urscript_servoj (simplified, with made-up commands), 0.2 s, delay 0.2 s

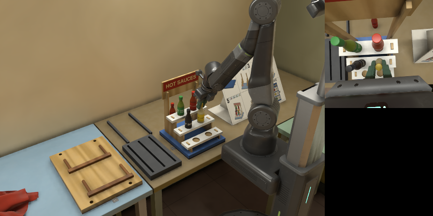R joints -32 14 133 -32 19 59, 368 83 1012, 34 1 -94, 3 -100 0, 17. Torso joints 521. Base. Camera -660 986 1844, 71 -47 -53, -56 -83 -3
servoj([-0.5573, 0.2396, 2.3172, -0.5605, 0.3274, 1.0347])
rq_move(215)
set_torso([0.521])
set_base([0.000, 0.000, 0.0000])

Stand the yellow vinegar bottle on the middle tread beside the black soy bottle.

servoj([-0.5497, 0.2589, 2.3298, -0.6114, 0.2978, 1.0816])
rq_move(254)
